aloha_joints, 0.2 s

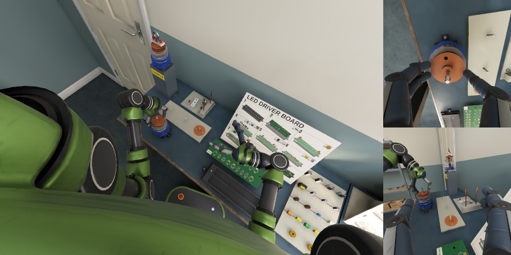R joints 4 -16 110 91 -102 4, 418 -12 221, 53 85 0, 85 -53 0, 126, tips 0 -75 146, 12 74 147, -12 74 147. L joints 27 -5 124 34 -95 132, 426 327 135, -1 -1 -100, 85 -52 0, 61, tips 0 40 145, 12 -39 147, -12 -38 147. Torso joints 662. Camera 92 22 848, 43 15 -89, 33 -94 0
[0.470, -0.094, 2.166, 0.586, -1.650, 2.306, 0.48, 0.000, 0.040, 0.145, 0.012, -0.039, 0.147, -0.012, -0.038, 0.147, 0.065, -0.275, 1.921, 1.586, -1.775, 0.076, 1.00, 0.000, -0.075, 0.146, 0.012, 0.074, 0.147, -0.012, 0.074, 0.147, 0.662]

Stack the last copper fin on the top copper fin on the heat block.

[0.450, -0.100, 2.198, 0.579, -1.662, 2.335, 0.48, 0.000, 0.039, 0.145, 0.012, -0.039, 0.147, -0.012, -0.039, 0.147, 0.065, -0.275, 1.921, 1.586, -1.775, 0.075, 1.00, 0.000, -0.075, 0.146, 0.012, 0.074, 0.147, -0.012, 0.074, 0.147, 0.662]
